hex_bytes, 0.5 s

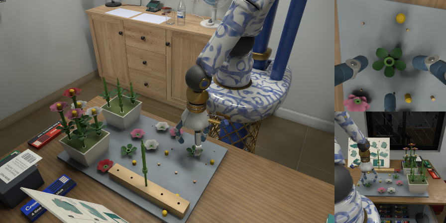R 86 582 598, 0 100 0, -81 0 -59, 68, tips 0 -42 147, 37 21 147, -37 21 147. Base. Camera 1426, 0 60 80, 100 1 0

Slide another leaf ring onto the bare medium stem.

7F27F391E800800800A068008658047A37CF7FF86B7C6806800800800
